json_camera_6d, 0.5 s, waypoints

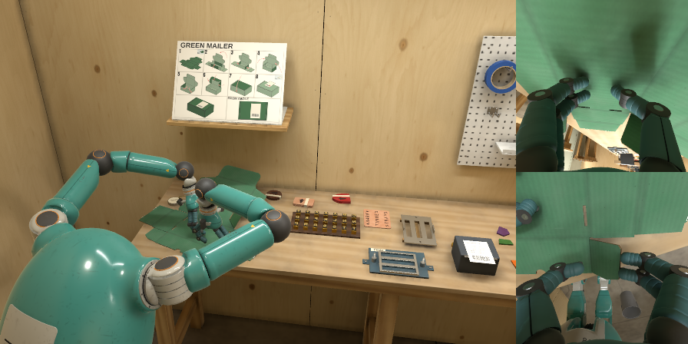R -160 256 1637, 4 86 51, 88 21 -43, 45, tips 0 -32 130, 12 31 131, -12 29 130. L -202 213 1774, 29 92 24, 49 -36 79, 30, tips 0 21 143, 12 -26 144, -12 -25 146. Base. Camera 1863, -2 -88 -47
{"right": {"position": [-0.160, 0.256, 1.637], "rotation": [0.477, -0.469, 0.744, 0.878, 0.214, -0.428], "gripper": 0.045, "thumb": [0.000, -0.032, 0.130], "index": [0.012, 0.031, 0.131], "middle": [-0.012, 0.029, 0.130]}, "left": {"position": [-0.202, 0.213, 1.774], "rotation": [-0.821, 0.112, 0.560, 0.490, -0.364, 0.792], "gripper": 0.030, "thumb": [0.000, 0.021, 0.143], "index": [0.012, -0.026, 0.144], "middle": [-0.012, -0.025, 0.146]}, "base": [0.000, 0.000, 0.000]}

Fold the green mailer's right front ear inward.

{"right": {"position": [-0.160, 0.253, 1.639], "rotation": [0.476, -0.467, 0.745, 0.877, 0.189, -0.442], "gripper": 0.043, "thumb": [0.000, -0.032, 0.130], "index": [0.012, 0.031, 0.131], "middle": [-0.012, 0.024, 0.129]}, "left": {"position": [-0.202, 0.228, 1.781], "rotation": [-0.821, 0.112, 0.559, 0.492, -0.358, 0.794], "gripper": 0.032, "thumb": [0.000, 0.025, 0.145], "index": [0.012, -0.026, 0.146], "middle": [-0.012, -0.024, 0.146]}, "base": [0.000, 0.000, 0.000]}
